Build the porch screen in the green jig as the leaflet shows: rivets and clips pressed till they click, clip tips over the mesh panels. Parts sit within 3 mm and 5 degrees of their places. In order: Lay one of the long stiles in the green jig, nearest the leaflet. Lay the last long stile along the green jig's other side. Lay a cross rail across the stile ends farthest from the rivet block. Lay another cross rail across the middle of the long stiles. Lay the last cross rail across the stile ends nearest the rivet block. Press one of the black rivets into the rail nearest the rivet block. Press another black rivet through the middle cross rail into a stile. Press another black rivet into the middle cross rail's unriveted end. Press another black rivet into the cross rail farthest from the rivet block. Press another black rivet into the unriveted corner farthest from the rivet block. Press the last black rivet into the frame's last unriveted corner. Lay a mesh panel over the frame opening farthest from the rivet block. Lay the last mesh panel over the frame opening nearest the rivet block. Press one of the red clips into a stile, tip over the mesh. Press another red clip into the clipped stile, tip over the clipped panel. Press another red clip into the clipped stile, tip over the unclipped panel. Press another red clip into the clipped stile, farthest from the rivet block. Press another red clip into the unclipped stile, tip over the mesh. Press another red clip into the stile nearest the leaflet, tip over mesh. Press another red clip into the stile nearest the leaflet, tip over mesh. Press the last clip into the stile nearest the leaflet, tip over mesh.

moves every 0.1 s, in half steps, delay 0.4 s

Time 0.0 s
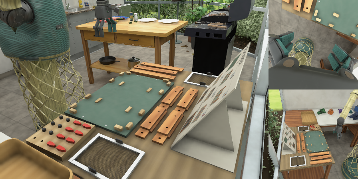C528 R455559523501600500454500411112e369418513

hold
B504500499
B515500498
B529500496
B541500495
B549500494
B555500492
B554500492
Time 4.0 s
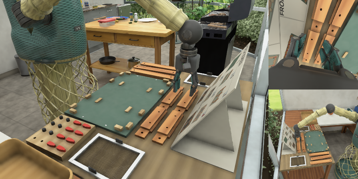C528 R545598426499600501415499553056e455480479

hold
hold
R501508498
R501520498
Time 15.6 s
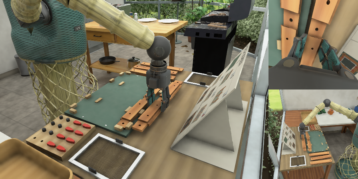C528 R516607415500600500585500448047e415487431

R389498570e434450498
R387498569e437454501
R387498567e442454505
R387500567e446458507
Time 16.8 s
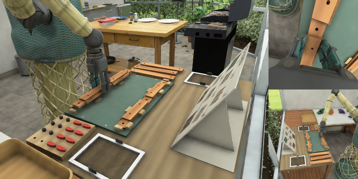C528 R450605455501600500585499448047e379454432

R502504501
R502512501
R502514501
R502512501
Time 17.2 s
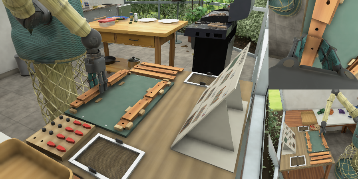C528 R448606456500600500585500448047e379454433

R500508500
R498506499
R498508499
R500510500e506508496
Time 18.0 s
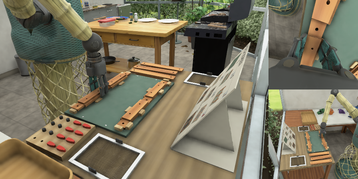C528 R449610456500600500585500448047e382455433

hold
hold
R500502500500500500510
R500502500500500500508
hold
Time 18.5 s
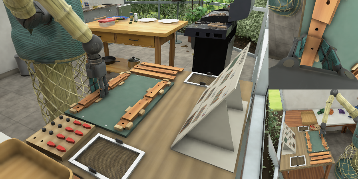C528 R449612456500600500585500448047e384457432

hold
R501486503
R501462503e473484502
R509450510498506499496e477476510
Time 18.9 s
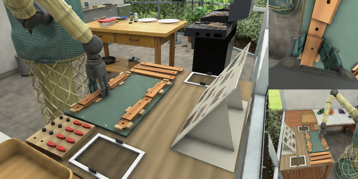C528 R449612456500600501585500448056e384457432

R524454527497520501500e504472523
R549468551499538502500e550470541
R573486576500556500500
R586498592500566500500
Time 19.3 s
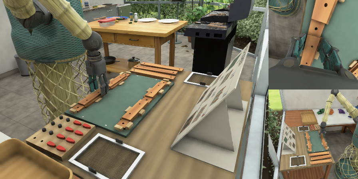C528 R449607457500600500585500447053e381455432

R588502597500570500500e624478594
R588500597500572500500e613484596
R588500597501572498500e606488602
R593500597501572498500e597492607
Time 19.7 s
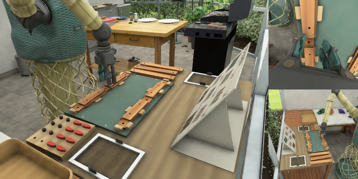C528 R461602469500600500563500422052e392448442

R593500597501572498500e589498608
R591504596501572498500e582504608
R586508592501570498500e575512605
R572510578501558498500e560514588
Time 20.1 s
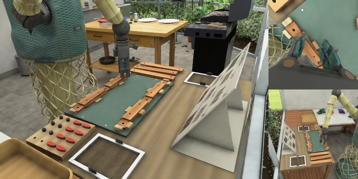C528 R479602488500600499519499402052e418444464

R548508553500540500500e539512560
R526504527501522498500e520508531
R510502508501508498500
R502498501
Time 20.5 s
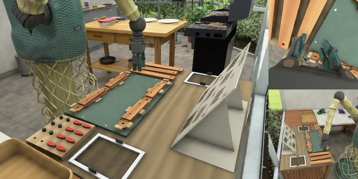C528 R501603511500600500460499408052e437445489

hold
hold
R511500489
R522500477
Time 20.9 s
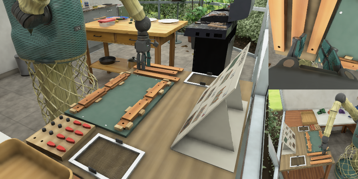C528 R506604516500600500447499415052e443447498

R526500474
R522498477
R512498485
hold
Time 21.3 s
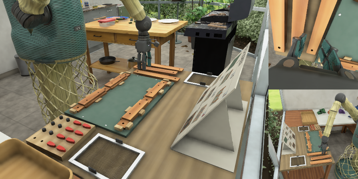C528 R507604515500600500447500415052e443447497

hold
hold
R502510501
R500522500
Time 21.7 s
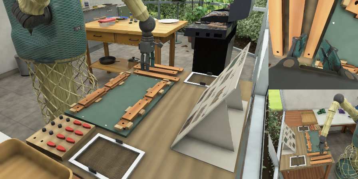C528 R511603510500600500447500415052e443449493

R500536500
R500544500
R499540502
R499526502e512518498
R500514500
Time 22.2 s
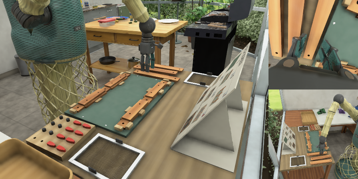C528 R511606510500600500447500415052e444451493

hold
R498508499501502498473
R498508499
hold
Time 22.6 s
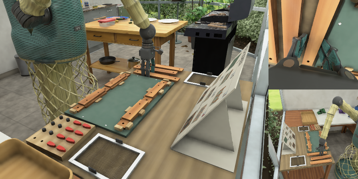C528 R512613511500600500448500415051e448456494

R498506499502500501500
hold
hold
R498480499
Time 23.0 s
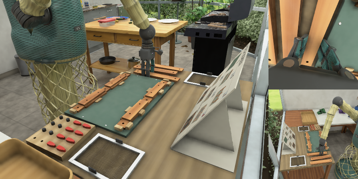C528 R512614510500600499447499415040e449456495

R495458496
R482450486
R463458475500498500500
R441480459
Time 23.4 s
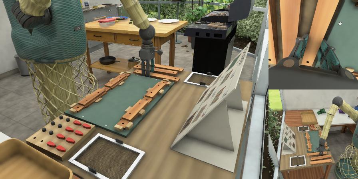C528 R511614510501600500447500415039e448456494

R429498451
R441504458e471484469
R461500474
R482500486
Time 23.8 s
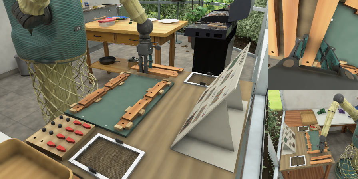C528 R507605507500600500447500415039e441449491

hold
hold
hold
hold
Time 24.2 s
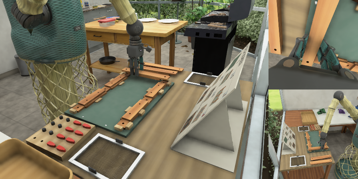C528 R495605499501600500448501415039e435445485

R499510502500498500500
R499520502
R500518500
R500510500
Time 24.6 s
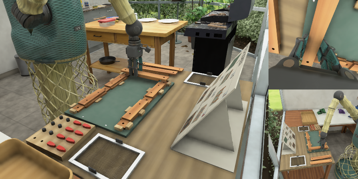C528 R494605498500600500448500415039e435444485

R500504500
R502502501500500500500
R500502500
R496502500
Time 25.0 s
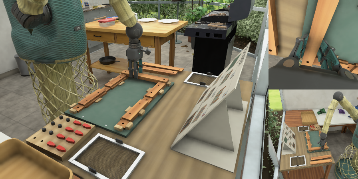C528 R494608498500600500448500414039e437446485

hold
R499502497
hold
R500504500
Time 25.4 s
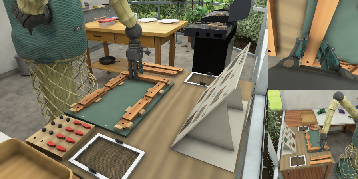C528 R494609498501600499449500414039e437446487

R499508502
R501510503
hold
R500502500500498500500
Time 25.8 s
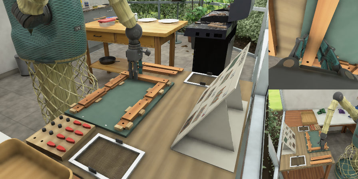C528 R494610498500600500448500414039e437447486

hold
hold
R499502502
hold
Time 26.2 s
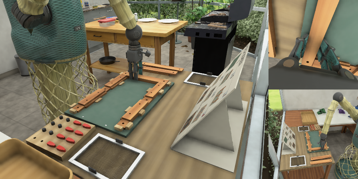C528 R494611498500600500448500415039e439448487

R499504502
R499506502
hold
hold
R499506502502498501512
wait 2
R501500503500500500500
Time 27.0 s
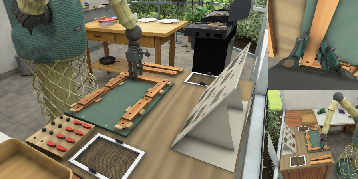C528 R494611498501600500448500414039e439448487

R499490502
R500472500
R502460505
R510454519
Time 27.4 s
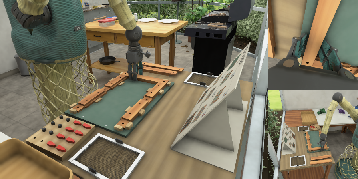C528 R494612498500600500449500414052e439449486

R521464539e493484517
R534482561499498502500e515498534
R539496576e531508547
R543502582500498500500e535510553
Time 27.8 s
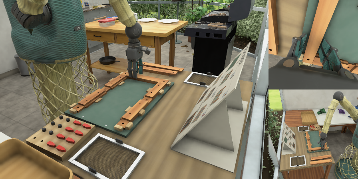C528 R494607499501600500449500414052e436445486

R544504584e535514553
R541510581501498498500e536520551
R534512565e529518541
R525508546e519514527
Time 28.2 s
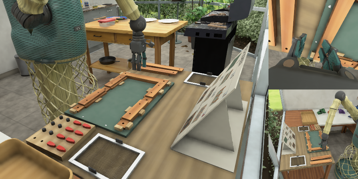C528 R500602511500600500449500414051e438444493

R512502524
hold
hold
R500500500
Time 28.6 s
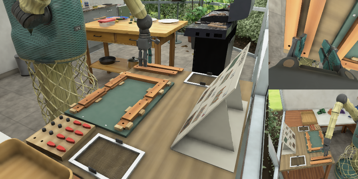C528 R509603526500600500451500413051e446447505

hold
hold
hold
R501498498
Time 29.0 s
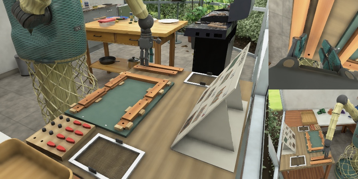C528 R511604531501600500451500413051e447448506

R501496498
hold
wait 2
R500510500
R500524500
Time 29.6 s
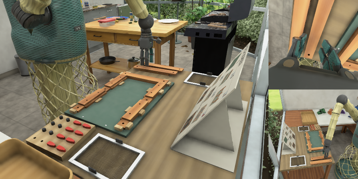C528 R511604530501600500451500413052e447448506

R500538500499500502500
R500544500
R498540499
R498526499
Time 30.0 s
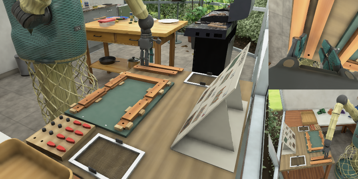C528 R511605530501600500451500413051e447449506

R499512502
hold
R500500500
R500500500500500500473
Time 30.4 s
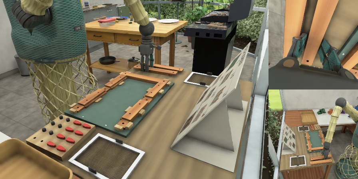C528 R511614530499600500451500413052e452454508

hold
hold
hold
hold
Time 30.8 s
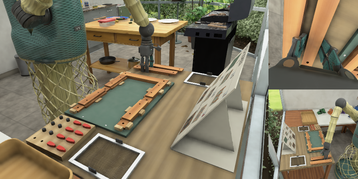C528 R511615530500600500451500413052e453455508

hold
R500480500
R499460497
R491450486
R480454469e464466466
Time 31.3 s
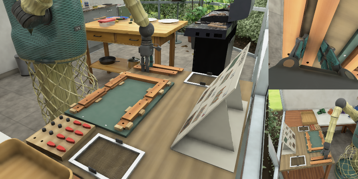C528 R511615530500600500451500413039e453455508

R466470439e462472450
R452490414e461480440
R446500403e461484435
R443500400500502500500e457486436
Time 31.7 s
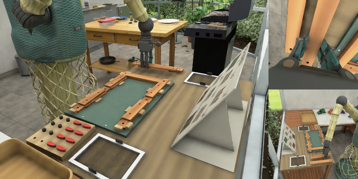C528 R510608529500600500451500413039e449450507

R443498400e455486435
R441498399e452488436
R442498396e450490435
R442500397497502501500e448494436
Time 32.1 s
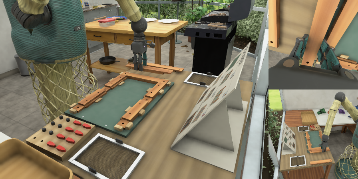C528 R499604509500600501450501413039e440445494

R443498398
R442500402
R443504404
R451510412500502500500
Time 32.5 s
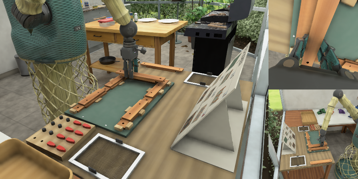C528 R486604487500600501450501413039e429443479

R464508434
R478504459e479504477
R491500484e492502493
hold
